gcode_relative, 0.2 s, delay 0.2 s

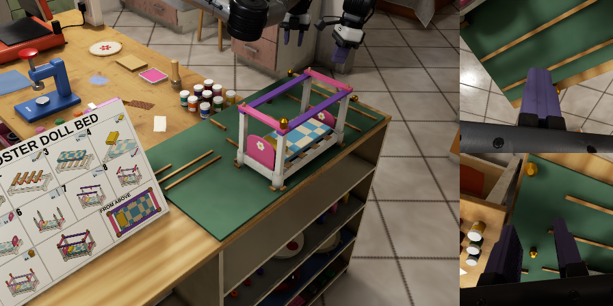R 272 178 165, 0 0 -100, 79 61 0, 35. L 500 148 200, -4 -22 -97, -86 50 -8, 0. Base. Camera 1293 -849 817, -63 46 -63, 59 81 1

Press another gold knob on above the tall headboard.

T1 G91 G1 X-0.9 Y1.4 Z-23.3
T2 G91 G1 X0.0 Y0.0 Z0.0 A0.0 B0.0 C0.0 S0.1
